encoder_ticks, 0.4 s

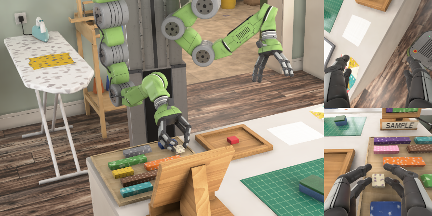R joints -18 -5 13 112 16 -80 120, 587 -64 44, 79 14 -60, 17 -99 0, 26, tips 18 -21 147, 18 21 146, -18 23 146, -18 -23 147. L joints 65 -55 89 95 104 -162 59, 302 398 129, 47 -9 -88, -74 -59 -33, 126, tips 18 74 147, 18 -74 147, -18 -74 147, -18 74 147. Torso joints 716. Base. Camera 2163 -430 857, -90 18 -39, 22 97 -6
1846,1988,2196,3328,2230,1136,3414,26,18,-21,147,18,21,146,-18,23,146,-18,-23,147,2789,1417,3065,3128,3227,208,2724,126,18,74,147,18,-74,147,-18,-74,147,-18,74,147,716,0,0,2048

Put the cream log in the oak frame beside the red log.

1790,2027,2238,3314,2222,1044,3488,28,18,-22,147,18,22,147,-18,22,146,-18,-22,147,2789,1418,3065,3127,3227,208,2724,126,18,74,147,18,-74,147,-18,-74,147,-18,74,147,716,0,0,2048
